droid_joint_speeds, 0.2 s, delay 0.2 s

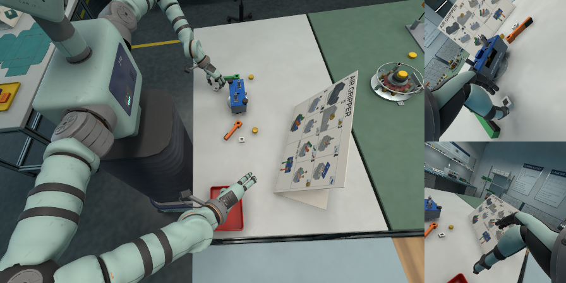R joints 109 105 -142 122 -138 -17 -107, 387 -306 1086, 14 50 -85, 88 32 34, 81, tips 13 -10 103, 18 89 104, 3 90 105. L joints 34 79 -75 127 28 -42 72, 334 250 899, 0 0 -100, -87 49 0, 38, tips 13 -14 104, 17 -64 105, 4 -65 105. Torso joints 358. Base. Camera 381 -484 1714, -8 46 -88, 99 -4 -12

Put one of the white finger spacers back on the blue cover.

[-0.01, -0.01, 0.00, -0.01, 0.01, 0.00, -0.01, 0.00, 0.000, 0.000, 0.000, 0.000, 0.000, 0.000, 0.000, 0.000, 0.000, 0.01, 0.00, 0.00, -0.01, 0.01, 0.00, 0.00, 0.53, 0.000, 0.000, 0.000, 0.000, 0.000, 0.000, 0.000, 0.000, 0.000, 0.000, 0.000, 0.000, 0.00]
